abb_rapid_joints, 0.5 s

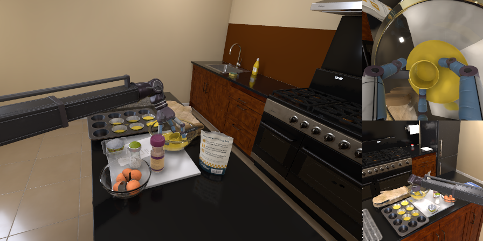R joints -71 256 249 -31 -84 -102, 489 876 986, 51 -6 -86, -85 8 -52, 75, tips 0 -46 146, 40 23 147, -40 23 147. Torso joints 717. Camera 756 184 1463, -30 84 -46, 93 37 7
MoveAbsJ [-70.7,255.5,248.9,-30.6,-83.6,-102.2], vmax, fine, tool0;
g_MoveTo 75.4;
Set_thumb [0.0,-45.8,146.4];
Set_index [39.6,22.6,146.5];
Set_middle [-39.6,22.9,146.7];
Set_torso [716.9];

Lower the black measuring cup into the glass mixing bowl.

g_MoveTo 75.7;
Set_thumb [0.0,-45.2,146.4];
Set_index [39.5,22.3,146.6];
Set_middle [-40.1,22.5,146.7];
Set_torso [739.2];
